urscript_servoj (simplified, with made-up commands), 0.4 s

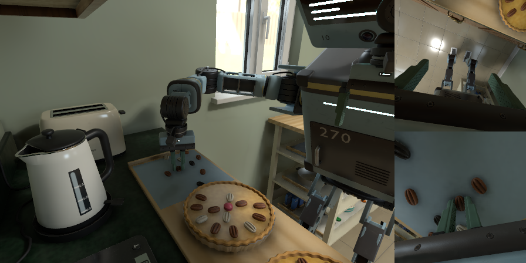R joints 125 58 -105 96 95 -84 -22, 518 -364 26, -1 -1 -100, 85 -52 0, 17. L joints 145 28 -81 115 -56 99 -88, 339 82 251, 0 0 -100, 0 -100 0, 110. Torso joints 421. Base. Camera 875 186 413, -58 -73 -37, -78 63 -1
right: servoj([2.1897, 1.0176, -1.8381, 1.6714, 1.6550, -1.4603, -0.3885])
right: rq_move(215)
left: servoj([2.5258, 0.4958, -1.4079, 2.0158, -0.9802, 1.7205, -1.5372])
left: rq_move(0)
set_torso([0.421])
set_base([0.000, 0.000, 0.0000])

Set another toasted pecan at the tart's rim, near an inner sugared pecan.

right: servoj([2.2094, 1.0180, -1.8224, 1.6738, 1.6678, -1.4917, -0.3862])
right: rq_move(255)
left: servoj([2.5259, 0.4967, -1.4076, 2.0167, -0.9799, 1.7205, -1.5370])
